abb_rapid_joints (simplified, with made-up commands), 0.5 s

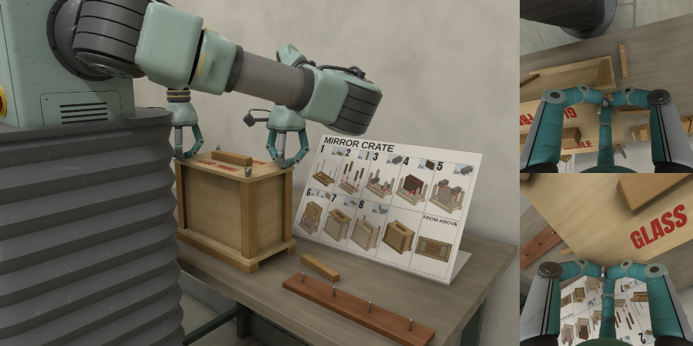R joints 70 30 -68 103 -153 132 173, 489 -134 1024, 0 0 -100, 89 46 0, 6, tips 0 -16 132, 8 5 131, -5 7 132. L joints 113 24 -128 130 -109 66 -171, 367 116 1024, 0 0 -100, -31 95 0, 8, tips 0 12 131, 13 -6 133, -8 -6 131. Torso joints 478. Base. Camera -227 -738 1261, 69 67 -26, 69 -72 -1
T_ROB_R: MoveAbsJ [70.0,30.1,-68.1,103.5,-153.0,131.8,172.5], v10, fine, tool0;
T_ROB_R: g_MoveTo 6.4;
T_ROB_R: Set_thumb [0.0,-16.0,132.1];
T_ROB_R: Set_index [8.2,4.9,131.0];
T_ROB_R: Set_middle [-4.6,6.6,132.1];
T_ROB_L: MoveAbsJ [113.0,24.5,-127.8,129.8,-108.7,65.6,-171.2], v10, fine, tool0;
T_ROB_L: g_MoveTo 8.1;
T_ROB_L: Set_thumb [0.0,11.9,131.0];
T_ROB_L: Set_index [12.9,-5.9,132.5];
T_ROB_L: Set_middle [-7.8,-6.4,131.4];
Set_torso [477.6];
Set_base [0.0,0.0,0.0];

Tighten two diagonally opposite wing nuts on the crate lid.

T_ROB_R: MoveAbsJ [71.1,30.8,-69.5,104.2,-150.7,130.1,165.5], v20, fine, tool0;
T_ROB_R: g_MoveTo 13.9;
T_ROB_R: Set_thumb [0.0,-20.9,132.0];
T_ROB_R: Set_index [11.9,7.1,131.0];
T_ROB_R: Set_middle [-7.7,8.5,132.8];
T_ROB_L: MoveAbsJ [112.3,24.9,-126.7,130.1,-109.3,66.8,-162.5], v10, fine, tool0;
T_ROB_L: g_MoveTo 16.3;
T_ROB_L: Set_thumb [0.0,17.3,131.2];
T_ROB_L: Set_index [16.9,-8.7,133.2];
T_ROB_L: Set_middle [-12.1,-8.0,131.9];
